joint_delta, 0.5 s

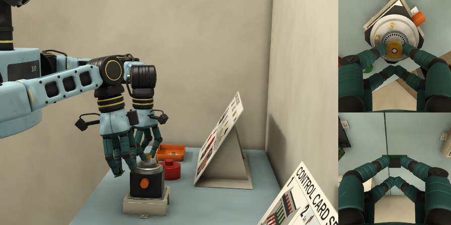R joints 82 62 -73 118 -98 94 141, 464 -239 201, 20 0 -98, -4 100 -1, 12, tips 19 -13 130, 19 15 131, -19 5 130, -19 -5 130. L joints 89 19 -88 92 -91 92 -52, 456 15 159, 0 0 -100, -58 -81 0, 17, tips 19 16 130, 19 -17 131, -19 -5 127, -19 6 127. Torso joints 746. Base. Camera 693 -1187 513, -13 97 -19, 99 14 1

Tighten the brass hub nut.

R500500500500500500500488t500516493i497475487m500478486r500522486 L501504500491502501263485t500480491i499529484m500516490r500484491 B500500500
